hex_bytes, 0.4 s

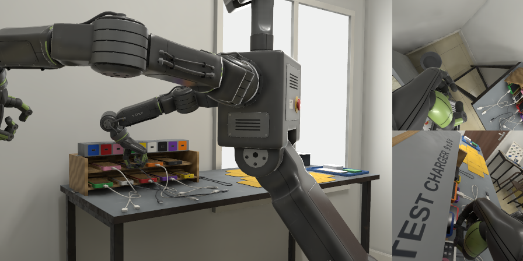R -234 222 1469, -4 99 14, 94 -1 34, 0, tips 13 40 105, 19 55 108, 6 45 63, -10 44 56, -22 42 51. L -401 35 871, 42 42 80, 64 -77 7, 12, tips 17 -28 106, 17 -66 107, 6 -43 74, -10 -40 66, -22 -39 60. Base. Camera 303, 0 5 100, 100 -1 0

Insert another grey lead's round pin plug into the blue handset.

8098028087F27EB7FDFFF80080080080080080080080080080080080080080080080A7F7805800800800E14800800800800800800800800800800800800800800800800800800
